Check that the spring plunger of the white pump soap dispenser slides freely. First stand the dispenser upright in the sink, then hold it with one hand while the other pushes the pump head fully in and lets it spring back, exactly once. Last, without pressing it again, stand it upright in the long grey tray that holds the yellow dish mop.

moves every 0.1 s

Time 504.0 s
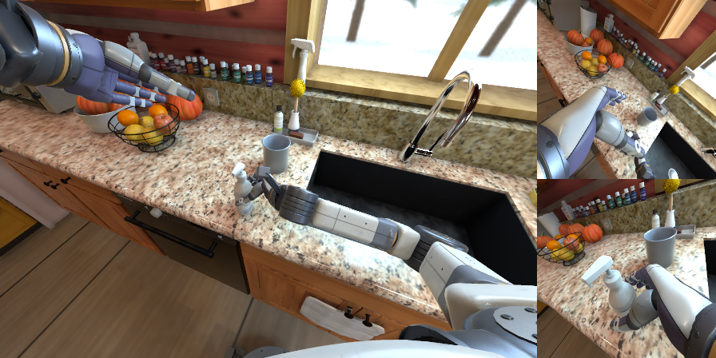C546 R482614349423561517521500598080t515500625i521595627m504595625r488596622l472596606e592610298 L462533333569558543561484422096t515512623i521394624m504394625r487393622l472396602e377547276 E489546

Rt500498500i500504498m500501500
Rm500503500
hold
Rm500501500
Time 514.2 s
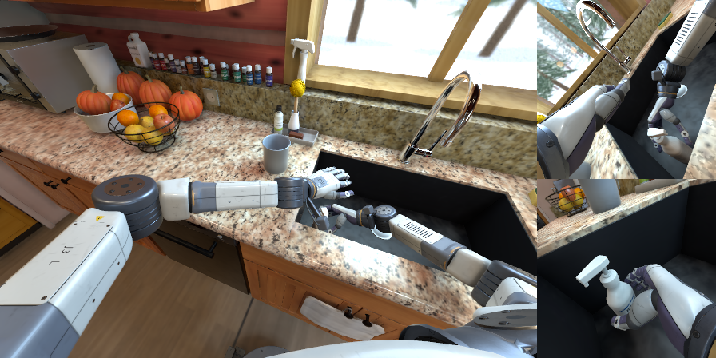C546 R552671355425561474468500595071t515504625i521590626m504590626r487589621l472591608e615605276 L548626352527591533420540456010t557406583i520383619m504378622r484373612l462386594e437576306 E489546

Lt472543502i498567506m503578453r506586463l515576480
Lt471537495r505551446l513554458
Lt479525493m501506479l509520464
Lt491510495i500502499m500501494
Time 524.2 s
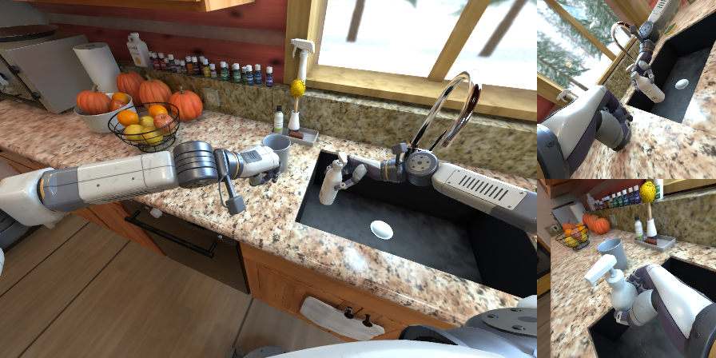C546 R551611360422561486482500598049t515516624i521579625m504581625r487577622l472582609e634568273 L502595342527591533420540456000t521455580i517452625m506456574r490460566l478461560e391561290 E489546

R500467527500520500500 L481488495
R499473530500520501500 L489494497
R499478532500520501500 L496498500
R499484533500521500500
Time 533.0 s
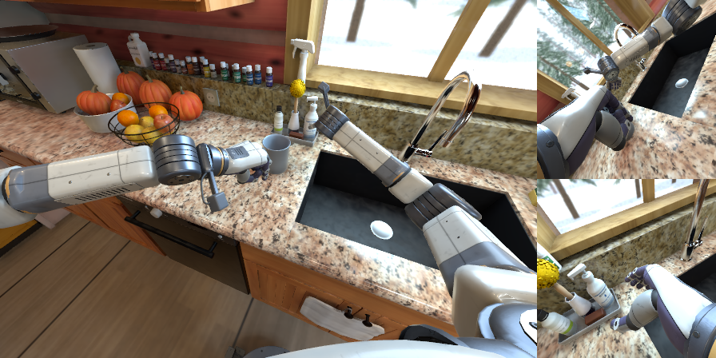C546 R551600419469564570592500540080t515499624i521594626m504594626r487595622l472596606e593591312 L497592340527591533420540455000t521455580i517452625m506456574r490460566l478461560e386558286 E489546

hold
hold
hold
hold
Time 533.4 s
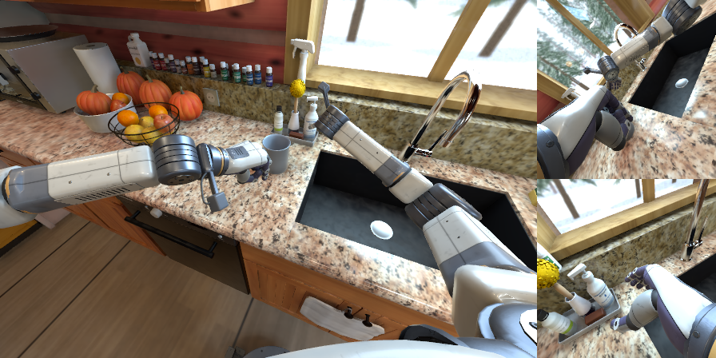C546 R551600419469564570592500540080t515499624i521594626m504594626r487595622l472596606e593591312 L497592340527591533420540456000t521455580i517452625m506456574r490460566l478461560e386558286 E489546

hold
hold
hold
hold
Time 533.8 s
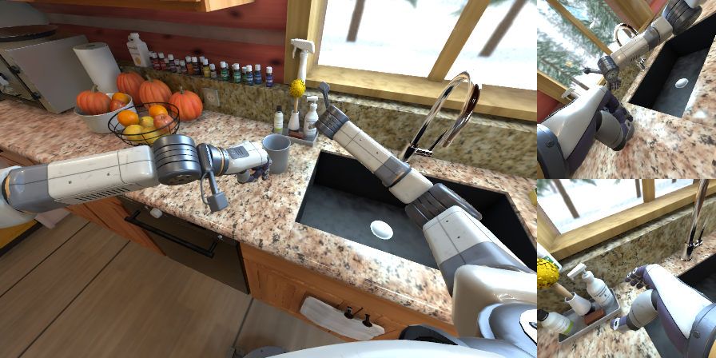C546 R551600419469564570592500540080t515499624i521594626m504594626r487595622l472596606e593591312 L497592340527591533420540456000t521455580i517452625m506456574r490460566l478461560e386558286 E489546

hold
hold
hold
hold
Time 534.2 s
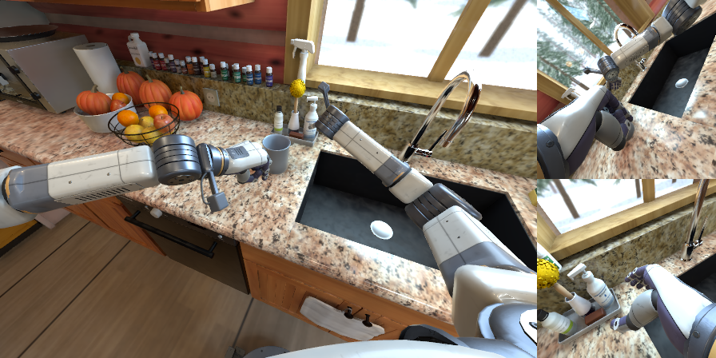C546 R551600419469564570592500540080t515499624i521594626m504594626r487595622l472596606e593591312 L497592340527591533420540456000t521455580i517452625m506456574r490460566l478461560e386558286 E489546

hold
hold
hold
hold
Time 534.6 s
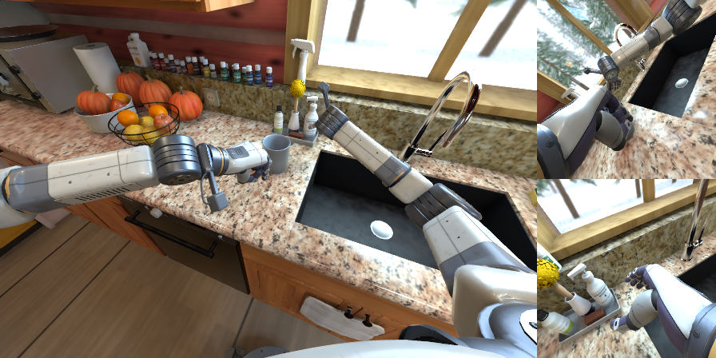C546 R551600419469564570592500540080t515499624i521594626m504594626r487595622l472596606e593591312 L497592340527591533420540456000t521455580i517452625m506456574r490460566l478461560e386558286 E489546

done
